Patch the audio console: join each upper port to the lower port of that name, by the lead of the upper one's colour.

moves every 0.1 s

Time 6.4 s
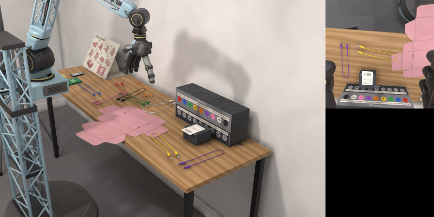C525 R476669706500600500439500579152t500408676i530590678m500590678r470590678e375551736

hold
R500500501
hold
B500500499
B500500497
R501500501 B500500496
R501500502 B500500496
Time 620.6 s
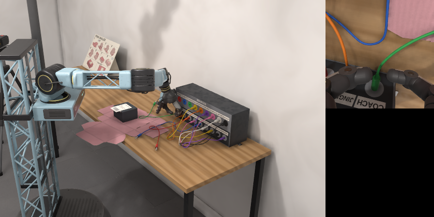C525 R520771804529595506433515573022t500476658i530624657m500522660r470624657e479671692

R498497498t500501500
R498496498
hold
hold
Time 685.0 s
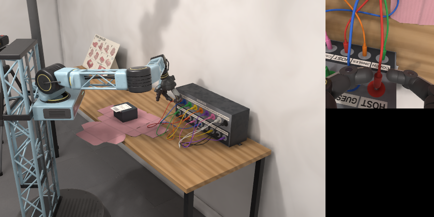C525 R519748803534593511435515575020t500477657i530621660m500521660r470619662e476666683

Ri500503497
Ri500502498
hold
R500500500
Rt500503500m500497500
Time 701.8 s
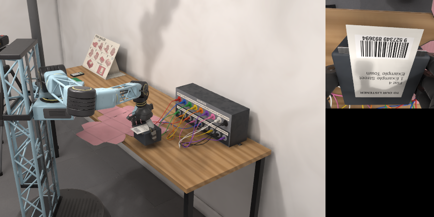C525 R481761727513598516441495581114t500430676i530567679m500567679r470567678e418666618

R520499471e485499493
R518500475e489500495
R513501481e491502495
R510501485e493501496
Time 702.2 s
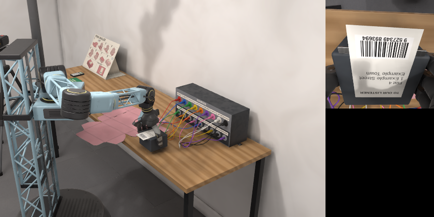C525 R489763718513598516441495581114t500430676i530567679m500567679r470567678e413668616

R505502491e495500497
R503501495e498501499
R500499498e498500499
R499497499e498499499
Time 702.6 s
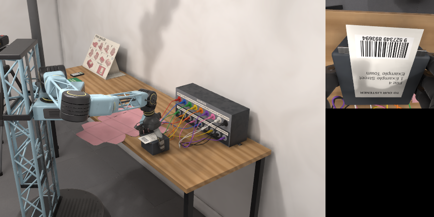C525 R491767714513598516441495581114t500430676i530567679m500567679r470567678e413670615

R499496500e498497499
R499495500e499498500
Re499497500
hold
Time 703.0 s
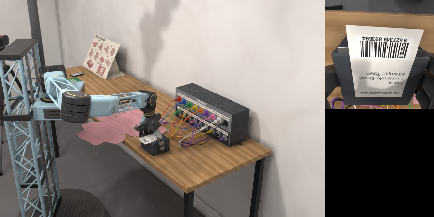C525 R491767714513598516441495581114t500430676i530567679m500567679r470567678e413671615

hold
hold
R500494501
hold
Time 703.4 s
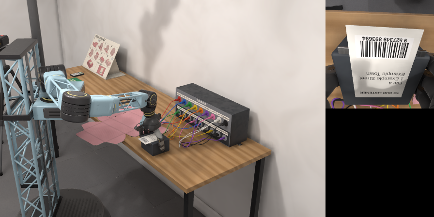C525 R491768714513598516441495581114t500430676i530567679m500567679r470567678e413671615

R502494502
R503495503
R505495504
R507496505
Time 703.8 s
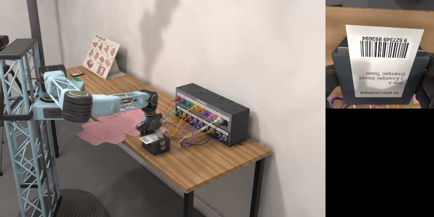C525 R492768715513598516441495581114t500430676i530567679m500567679r470567678e415671616

R509496506
R510496507e509501505
R512496507e509502504
R511496507e509501505
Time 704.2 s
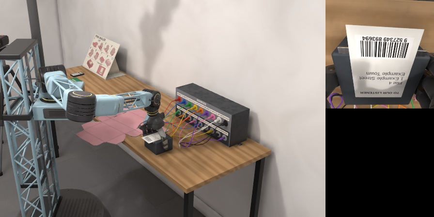C525 R496768717513598516441495581114t500430676i530567679m500567679r470567678e419672618

R510496505e507499504
R506496504e504499502
Re503498502
hold
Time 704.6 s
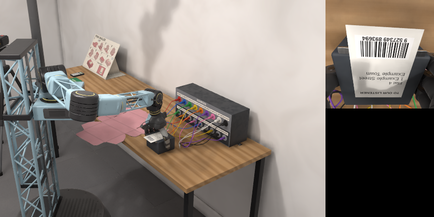C525 R499768719513598516441495581114t500430676i530567679m500567679r470567678e421672619

hold
hold
R501496501
R502496502
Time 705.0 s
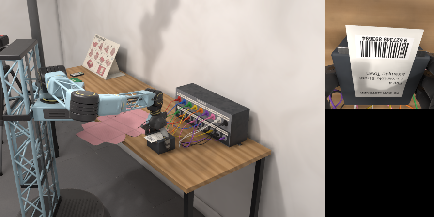C525 R499768719513598516441495581114t500430676i530567679m500567679r470567678e421672619

R504496504
R507496506
R510496508
R513495510e512501507
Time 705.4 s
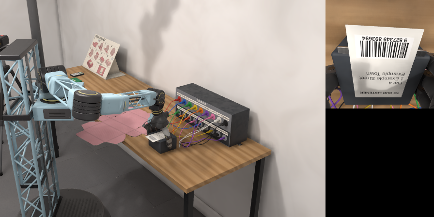C525 R502768721513598516441495581114t500430676i530567679m500567679r470567678e424672621

R514495511e512503506
R514495510
R515495507
R515495504
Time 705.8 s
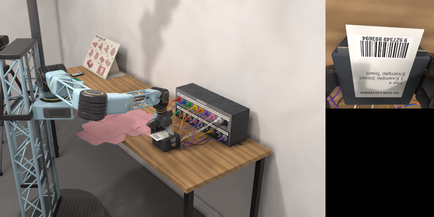C525 R507768724513598516441495581114t500430676i530567679m500567679r470567678e429673624

R516495501
R517495499e505501503
R518495496e504501503
R518495494e503501502
